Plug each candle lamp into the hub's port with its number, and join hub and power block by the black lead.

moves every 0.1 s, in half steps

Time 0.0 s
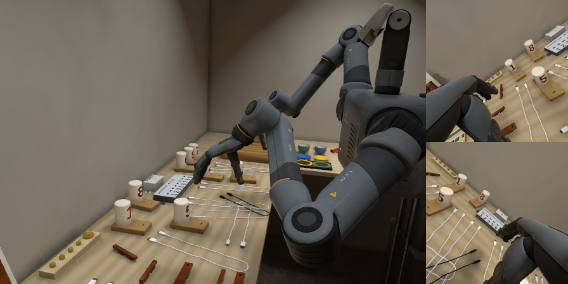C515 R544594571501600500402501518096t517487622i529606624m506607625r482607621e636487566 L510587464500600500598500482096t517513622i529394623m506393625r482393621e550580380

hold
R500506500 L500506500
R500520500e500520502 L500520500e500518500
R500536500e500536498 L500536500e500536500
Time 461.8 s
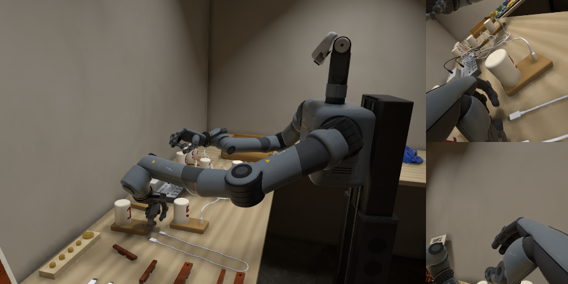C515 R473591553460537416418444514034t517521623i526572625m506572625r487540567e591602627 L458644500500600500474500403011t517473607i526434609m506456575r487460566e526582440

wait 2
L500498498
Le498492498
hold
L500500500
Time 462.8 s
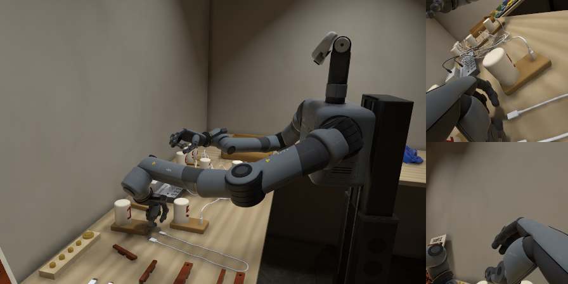C515 R473591553460537416418444514034t517521623i526572625m506572625r487540567e591602627 L458647500500600500474500403011t517473607i526434609m506456575r487460566e526582439

L511536495502498500500
L509532496
L504526499
L502518500
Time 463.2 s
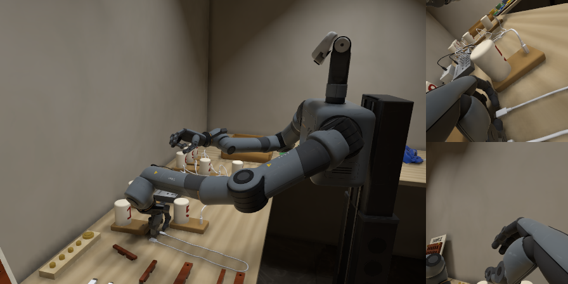C515 R473591553460537416418444514034t517521623i526572625m506572625r487540567e591602627 L460653499500600501475501403011t517473607i526434609m506456575r487460566e528585439

hold
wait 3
Li500500501
L502506500
Lt500495500i500505500
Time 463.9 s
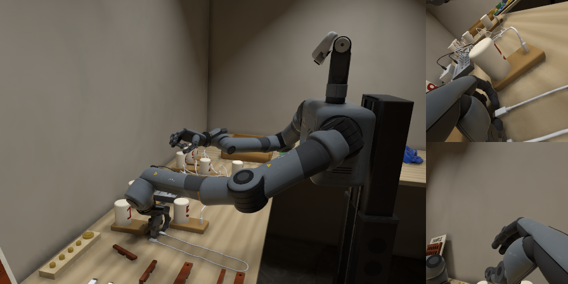C515 R473591553460537416419444514034t517521623i526572625m506572625r487540567e591602627 L460654499500600501476501403011t517473607i526434609m506456575r487460566e528585439

hold
L502504500i499505499
Li500505500
Li499505500
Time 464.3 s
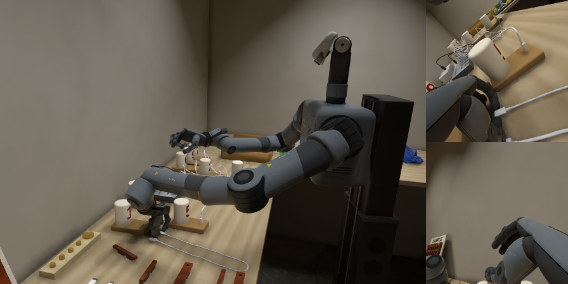C515 R474591553460537416419444514034t517521623i526572625m506572625r487540567e591602627 L460654499500600500475500403003t517468607i525440609m506456575r487460566e528585439

Lt500499500i500505500
Lt500498500i500500499
Lt501498499i500503498m500500499
L500504500t501495497i500506496m500500497r500500497
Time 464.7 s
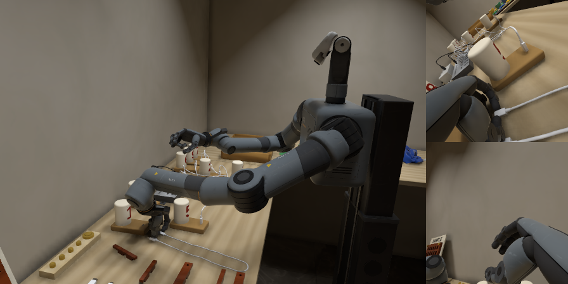C515 R473591553460537416419444514034t517521623i526572625m506572625r487540567e591602627 L460654499500600500475500403001t517467607i525443609m506456575r487460566e528585439

L500504500t501492496i499510495
Lm500500497r500500497
L500504498t501490497m500500497r500500497
Li499510495m500500497r500500497
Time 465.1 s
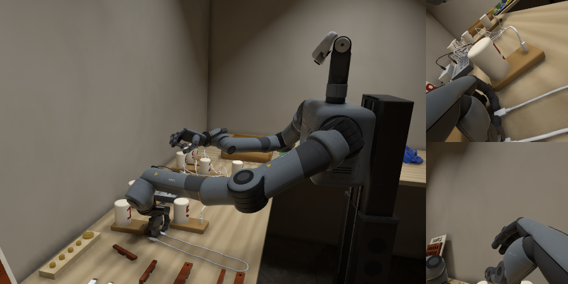C515 R474591553460537416419444514034t517521623i526572625m506572625r487540567e591602627 L460654499500600501475500403000t517467607i525444608m506456571r487460563e528585439

Lm500500497r500500497
L500506498m500500497r500500497
hold
Lm500500497r500499498
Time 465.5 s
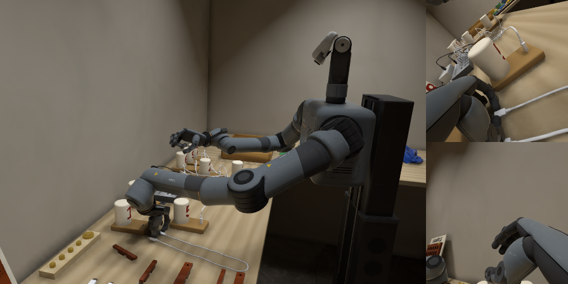C515 R474591553460537416419444514034t517521623i526572625m506572625r487540567e591602627 L460654499500600501475501403000t517467607i525444608m506456566r487459558e528585439

hold
hold
L500490498m500499498r500499499
L500472498
L500448500
